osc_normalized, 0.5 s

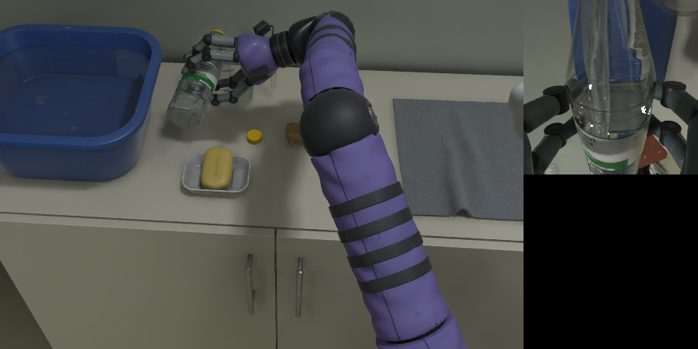R 452 -555 174, 93 6 -36, -36 -4 -93, 47, tips 18 -31 146, 18 32 146, -18 35 146, -18 -33 146. Camera 244 333 977, 7 -64 -77, -100 -8 -2

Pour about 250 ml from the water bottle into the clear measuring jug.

[0.000, -0.002, 0.013, 0.075, -0.017, 0.000, 0.49, 0.000, 0.000, 0.000, 0.000, 0.000, 0.000, 0.000, 0.000, 0.000, 0.000, 0.000, 0.000]
